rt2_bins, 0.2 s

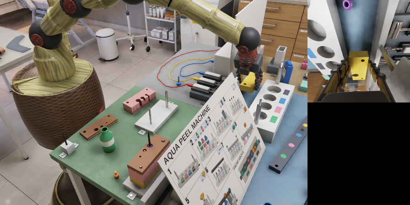R 868 115 965, 17 47 -87, -94 34 1, 56. Base. Camera 743 -864 1569, -24 77 -60, 97 24 -7

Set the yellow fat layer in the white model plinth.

0 129 111 137 118 130 142 168 128 128 128
